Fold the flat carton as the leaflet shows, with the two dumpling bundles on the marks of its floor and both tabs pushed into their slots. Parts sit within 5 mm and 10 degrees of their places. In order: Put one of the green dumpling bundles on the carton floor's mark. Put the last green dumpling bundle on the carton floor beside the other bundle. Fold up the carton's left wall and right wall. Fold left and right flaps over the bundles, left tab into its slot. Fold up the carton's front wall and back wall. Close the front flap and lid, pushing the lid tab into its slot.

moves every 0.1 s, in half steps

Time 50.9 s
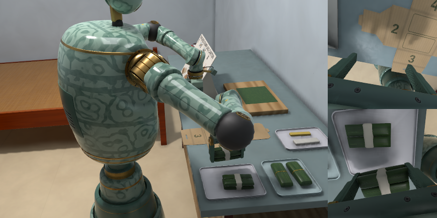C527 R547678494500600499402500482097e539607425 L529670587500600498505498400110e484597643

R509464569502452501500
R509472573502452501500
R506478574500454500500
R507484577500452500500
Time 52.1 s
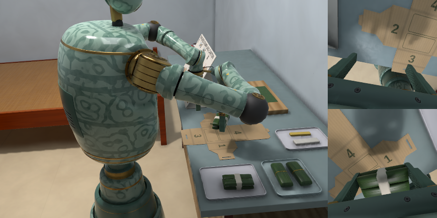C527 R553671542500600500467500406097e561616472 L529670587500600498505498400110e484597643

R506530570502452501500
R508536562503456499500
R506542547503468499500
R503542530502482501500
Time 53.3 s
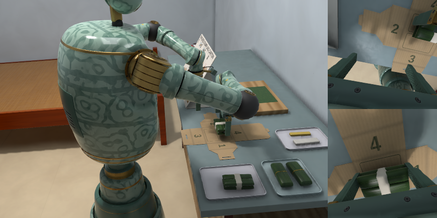C527 R558688560500600500507500400097e559622488 L528670587500600498505498400110e484597643

R526532506500498500500
R508520502
R498510499
R498506499500500500513
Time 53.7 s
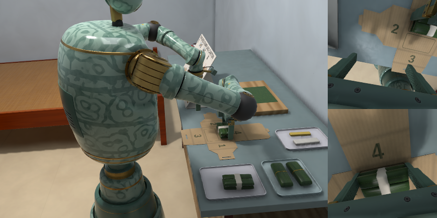C527 R560693560500600500507500400097e558624490 L529670587500600498505498400110e484597643

hold
hold
hold
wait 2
R500484500 L477506520
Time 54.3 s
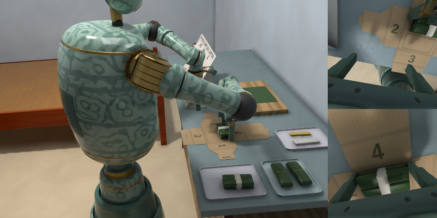C527 R560693560500600500507500400110e557624490 L529670587500600498505498400110e484597643

R498468499 L454512544
R497448501 L433518565500498500500
R497436496500502500500 L425520572
R499436479500514500500 L434518561500498500500
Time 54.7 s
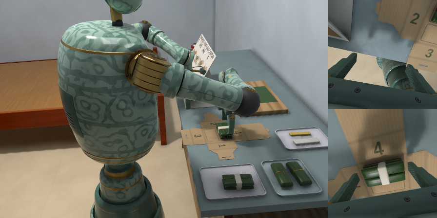C527 R560683560500600500507500400110e560618488 L516674599500600498506498400110e470599654

R497444456500530500500 L452514543
R496454427498544499500e504492428 L475506523
R494464403498552499500
R492476389500556500500
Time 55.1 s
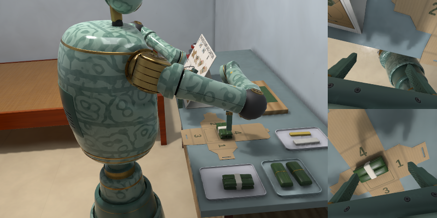C527 R559673546501600500477500403110e561615474 L510675606500600497507497400110e462599658

R491484386499556502500
R492490385497556501500 L498500499
R492494385497556501500
R490498384498558499500
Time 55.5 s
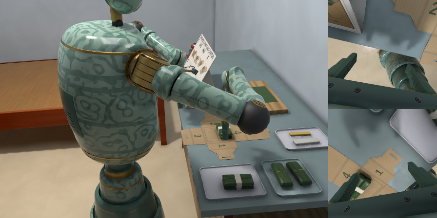C527 R557670522501600500440501420110e555613450 L510676606500600498507498400110e462599658

R490500384498558499500
R491504386499556502500
R491508386499556502500
R491512386498554499500
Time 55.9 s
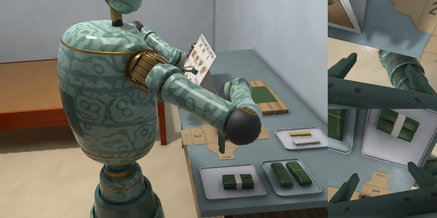C527 R555671498500600500412500452110e542605428 L510676605500600498507498400110e462599658

R492516389498554499500
R494520399500550500500
R494526412500546500500
R495530437498536499500
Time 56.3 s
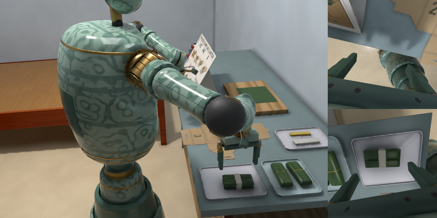C527 R554675476500600500401500487110e530590415 L510676605500600498507498400110e462599658

R496530462498526499500
R497520483500514500500
hold
hold
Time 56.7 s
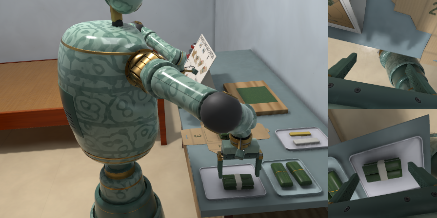C527 R553679471500600500400500499110e528588415 L510676605500600498507498400110e462599658

R500498500
R500502500
R500518500500502500500
R498536499500504500500
R498548499
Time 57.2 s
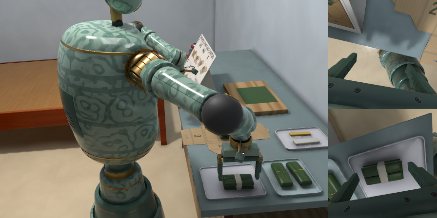C527 R553683471500600500400500501110e529590415 L510676605500600498507498400110e462599658

R500548500
R500536500
R500522500
R498510499
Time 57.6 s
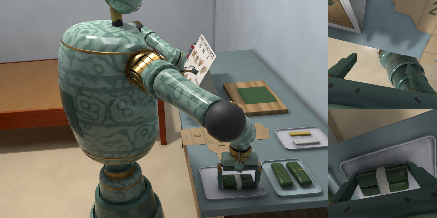C527 R553691471500600500400500501110e531595417 L510676605500600498507498400110e462599658

hold
hold
R500500500500500500497
hold
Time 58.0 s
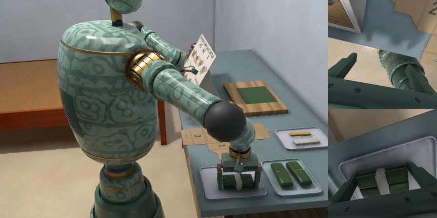C527 R553692471500600500400500501107e531595417 L510676605500600498507498400110e462599658

R500498500500500500497
hold
R500498500500500500497
hold
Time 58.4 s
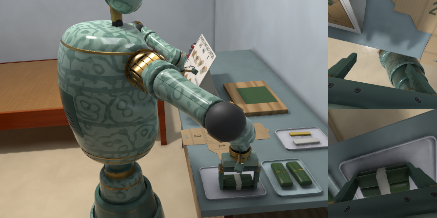C527 R553692471500600500400500501101e531595417 L510676605500600498507498400110e462599658

R498500499500500500497
hold
R497500501500500500497
hold
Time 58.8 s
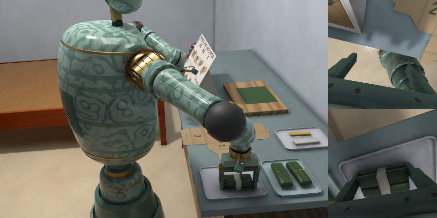C527 R553692471500600500400500501099e531595417 L510676605500600498507498400110e462599658

R500500500500500500497
R500500500500500500497
R500500500500500500497
R500500500500500500497
hold
R500498500500500500497
R500488500
R500476500500500500497
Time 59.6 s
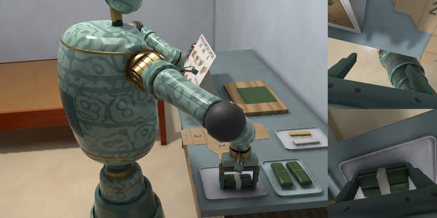C527 R553691471500600500400500501097e531594417 L510676605500600498507498400110e462599658

R498464504
R498456513500498500500
R497446534500490500497
R495442555500480500500
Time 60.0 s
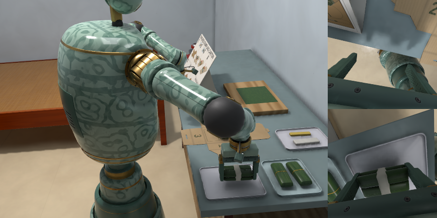C527 R553682475500600500400500498097e530592416 L510676605500600498507498400110e462599658

R493448573500466500500
R492460581499454502500
R492470585501450503500
R493476588502450501500
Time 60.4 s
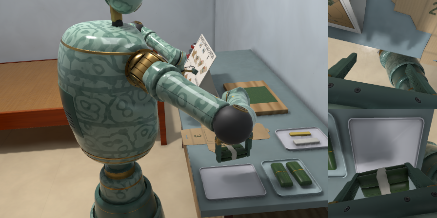C527 R552674489500600499404500472097e538601423 L510676605500600498507498400110e462599658

R493482588500450500500
R492488590500448500500
R492492590502450501500
R491494591502450501500
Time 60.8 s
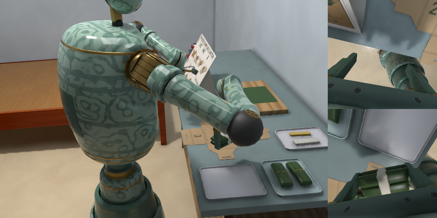C527 R550670510500600500424500435097e549613438 L510676605500600498507498400110e462599658

R492498590500450500500
R494502590500448500500
R492506590502450501500
R492508590502450501500
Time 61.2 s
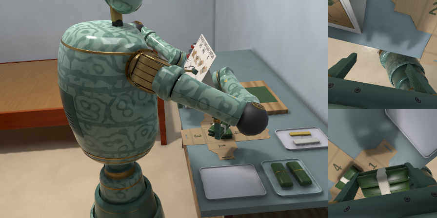C527 R549671527500600499449499414097e557617458 L510676606500600498507498400110e462599658

R492514590503450499500
R493520588503450499500
R493528583502450501500
R494534577502452501500
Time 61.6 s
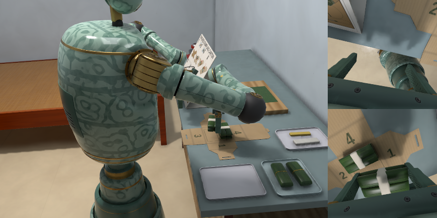C527 R547676548500600499489499401097e560618478 L510676606500600498507498400110e462599658

R494540562502464501500
R496542545502480501500
R498538523503492499500e495506524
R497530510
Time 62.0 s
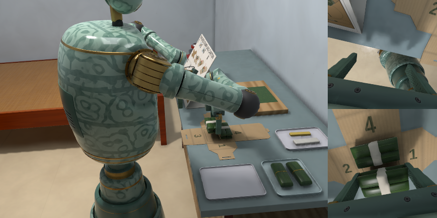C527 R547684558500600499507499400097e559620488 L510676606500600498507498400110e462599658

R499516502
R498506499
hold
hold
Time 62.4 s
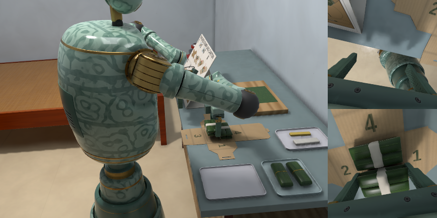C527 R547687559501600500508500400097e559621488 L510676606500600498507498400110e462599658

R499510502
R497520505
R496522505
R499516502
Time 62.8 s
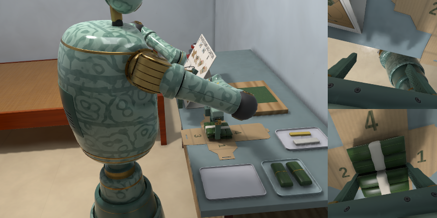C527 R546691560501600500508500400097e558623489 L510676606500600498507498400110e462599658

R498510499
R498504499500500500513
R500502500
R500500500
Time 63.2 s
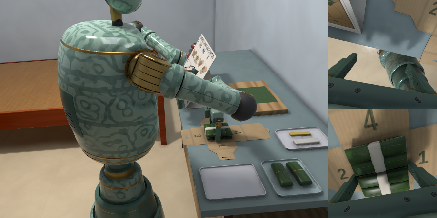C527 R546692560501600500508500400110e557624490 L510676605500600498507498400110e462599658

hold
hold
hold
R500484500 L519502489500500500494
R500468500 L541506475
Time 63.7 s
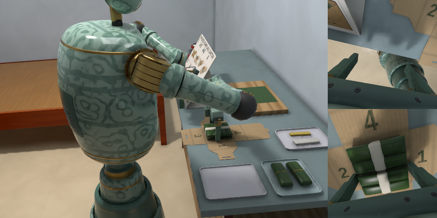C527 R546691560501600500508500400110e558623490 L511676605500600498507498400105e463600657

R501450498 L563514457
R502438492 L576518448
R504442469 L589518459
R508458437500500500486 L596518480499502497500
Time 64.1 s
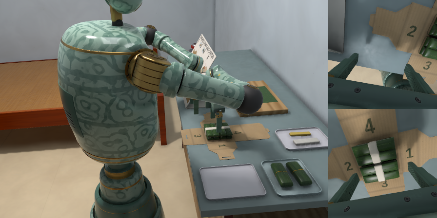C527 R547679555501600501507501400105e561616487 L529680595499600498507498400104e478603647

R516480403502500501500e504486400 L593518501
R520498383e492492376 L582520514501502498500
R518518382502500501500 L560524514
R515530401 L537522511
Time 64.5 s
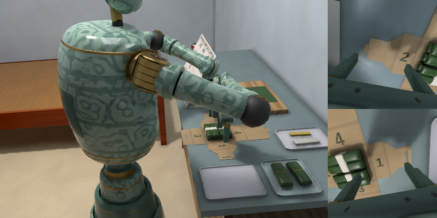C527 R551678535500600502507502400096e560614463 L544684597499600497505498400104e486607637

R509542431500502500500 L516516508
R505542462
R502526483
R500508496
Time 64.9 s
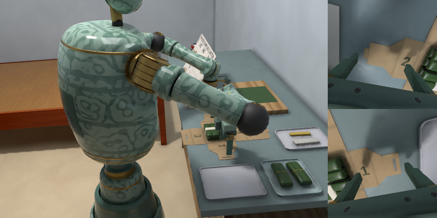C527 R552686525500600503507503400096e556615453 L546686598500600498505498400104e487609636

hold
hold
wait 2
R496520500 L501518498
R496538500 L503538499
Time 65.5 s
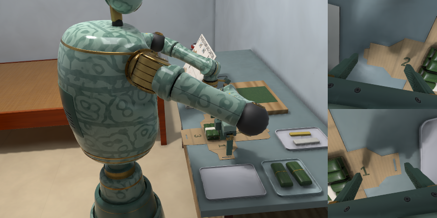C527 R552688525500600502507502400096e556616454 L546688598500600498505498400104e487610636

R496538500502500501500 L503540499
R497528501 L501528498
R499514506 L499514493
R499504511 L499504488
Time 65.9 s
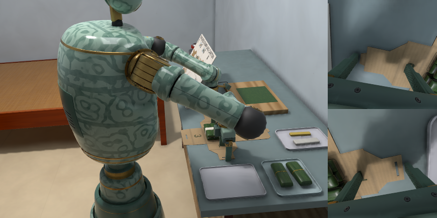C527 R551693525500600503506503400096e555619455 L547693597500600498505498400104e488613633

R499494511 L499496488
R498486504 L499488493
R498486499 L499486502496500500500
R500494496504500500500 L497492505
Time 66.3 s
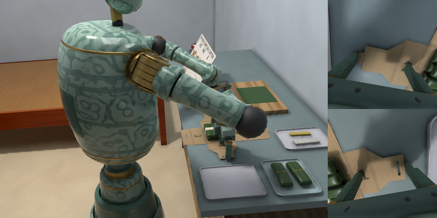C527 R551692526500600503507503400096e556618455 L547692596500600497505497400104e488612634

R500504496504500500500 L499506506
R499512497 L499512502
R498510504 L500510496
R498502508 L500502491498500499500
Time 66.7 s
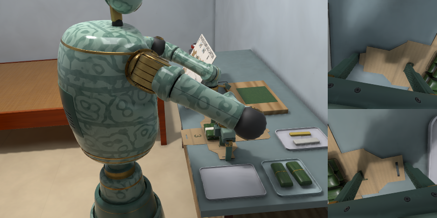C527 R551693526500600504507504400097e555618454 L547693597500600497505497400104e487613634

R498500508 L500500491
R500496504504500502500 L501496494496500500500
R499486502515500501500 L500486496485500499500
R499476502526500502500 L500474496474500498500
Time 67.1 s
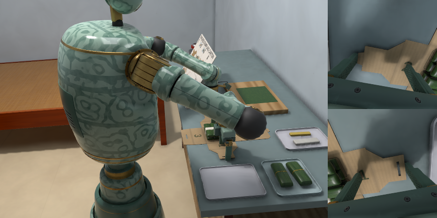C527 R551692526499600508507508401096e554618453 L547692597500600493506493400105e487613635

R499470502524500501500 L500464496475502497500
R499466502517500502500 L499460493483500498500
R499462506509500500500 L500454491489500499500
R500460509504500500500 L500450487
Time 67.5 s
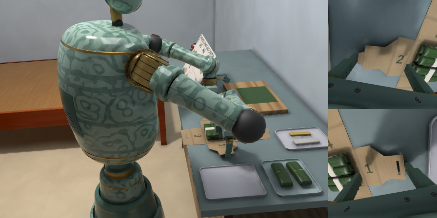C527 R551685527499598521506521402096e552615445 L547684596501598480505480402105e483611639

R500456513506500501500 L500448482496500500500
R498454517511500501500 L502446479491500500500
R498450523515500501500 L501444471487500500500
R498452528518500500500 L501442465485500499500
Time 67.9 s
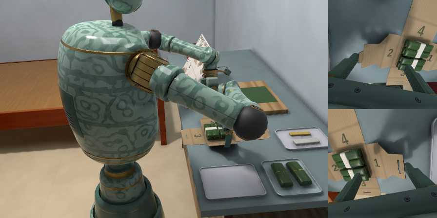C527 R551676530498596527506528404096e552612444 L547673591501597474505474404104e484606641

R498456532520500501500 L502448459485500499500
R497462534520500501500 L501456456487500498500
R497472534 L502468459
R497480530 L501476465
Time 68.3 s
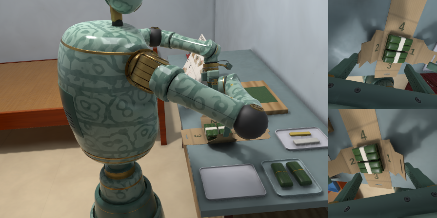C527 R550668536498592538506539408096e553611444 L547664584502594467505467406104e485603640

R499488520 L500486478
R500494509 L500494491
L500498496
hold
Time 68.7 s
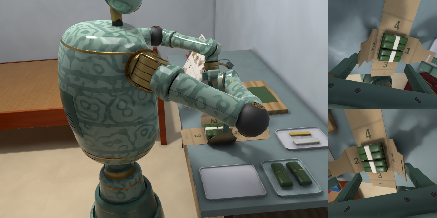C527 R550666540498592539506539408096e554612447 L548662580502594466505466406104e487602639

R498500499502500501460 L498498499498500499460
R498500499502500501460 L500500500498500499460
R500500500500500500460 L500500500500500500460
R500498500500500500460 L498500499500500500460
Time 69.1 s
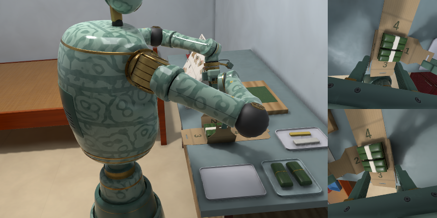C527 R550666540497592539506539408052e554612446 L548662580502594466505466406056e486602639

R500498500500500500462 L498498499500500500460
L500498500500500500486
R497500501498500499500 L500498500502500501500
R498502499485500499500 L498500499514500503500
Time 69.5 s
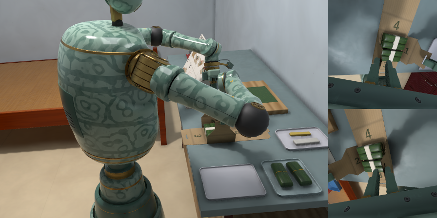C527 R550666540498592539506539408014e554612447 L548662580502594466505466406014e487602639

R498502499470500498500 L498498499528500502500
R499502502462498497500 L500498500535500501500
R499502502463498498500 L500498500533500501500
R497500501470500498500 L498498499527500500500
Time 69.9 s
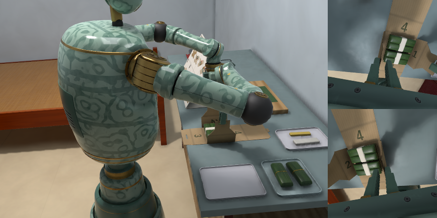C527 R550667540499599515507515401014e560609460 L548662580501599488505488401014e492595633

R498500499480502499500 L498496499518500500500
hold
R498498499498500499500 L500498500504500502500
hold
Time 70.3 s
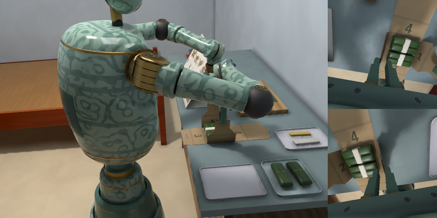C527 R550667540499600507506507400014e562608465 L548661580501600496505496400014e495593630

R500498500500498500486 L498500499500500500486
R500500500
R500500500500500500500
R498500499
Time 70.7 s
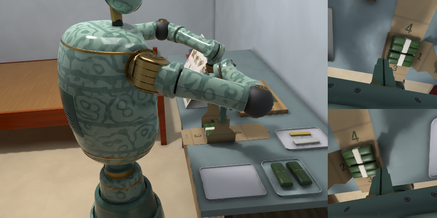C527 R550667540499600506507506400001e562608465 L548661580500600497505497400001e495593630

hold
hold
hold
R499506488494500499500 L499504511504500500500
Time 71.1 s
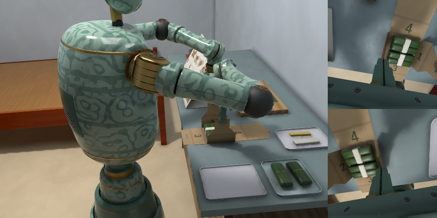C527 R550667540500600506506506400001e562608465 L548661580500600497505497400001e495593630

R502510479487500500500 L498510521506500501500
R502518479482500500500 L498518528
R501522485479500498500 L498524528502500501500
R499524493472500498500 L499526524
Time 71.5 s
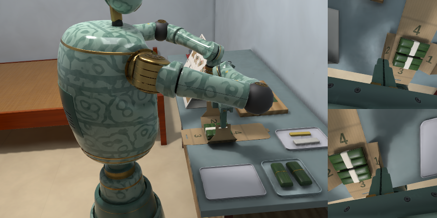C527 R551671536500600492506492401001e563607468 L547665585500600500505500400001e493594632

R498526499468500498500 L498526517
R498524504470500498500 L498524513
R498520504479500498500 L498522513502500501500
R500510496502500501500 L497520525515500501500
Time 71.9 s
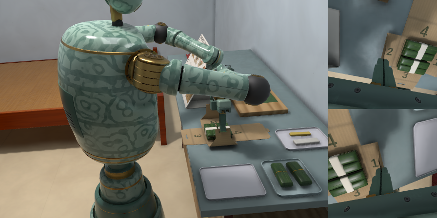C527 R551675536502596474506473404001e564606482 L547670589500600501505501400001e492597633

R500498487524500501500e492518434 L497518538530500502500
R503492481537500502500 L499518539538500503500
R503490481538500503500 L499520535540500504500
R502490483537500502500 L498522532539500501500
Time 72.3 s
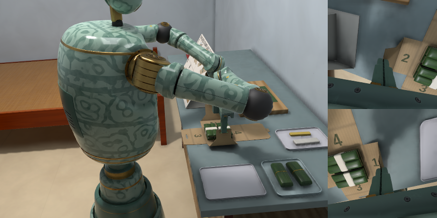C527 R551674533500600499506499400001e562609465 L547675597498596528505528404001e496596628

R502492487530500502500 L497522530539500501500
R502496492518500500500 L498524523541500502500
L498528521541500502500
L497528519538500503500
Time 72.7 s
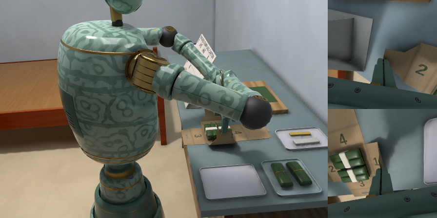C527 R551673531499599511507511401001e558610454 L546680602497583555505555417001e501598617

L499526515538500503500
L499524511539500501500e509554440
R498500499 L499520506535500501500e498562454
L496498498506500501500e494522499
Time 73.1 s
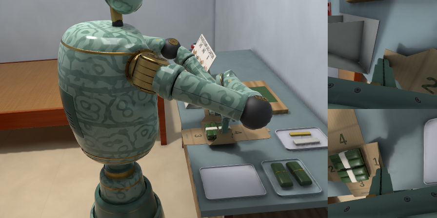C527 R551673531499599510507510401001e558610454 L546685604495567574504574433001e503608605

L499472488477500498500e493476546
L499460484463500498500
L500464482459500498500
L501466480459500498500
